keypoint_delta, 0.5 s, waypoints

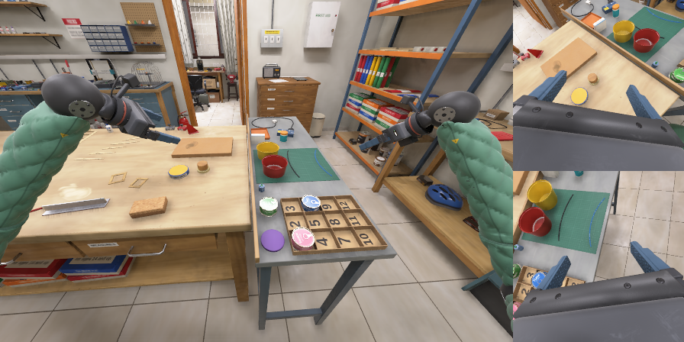R 429 286 560, -28 74 61, 90 -3 45, 110. L -286 212 513, 39 60 70, 66 35 -67, 110. Camera 491, 0 59 80, 100 0 0

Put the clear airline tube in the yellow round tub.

R367516527546517508501525454 L500500500
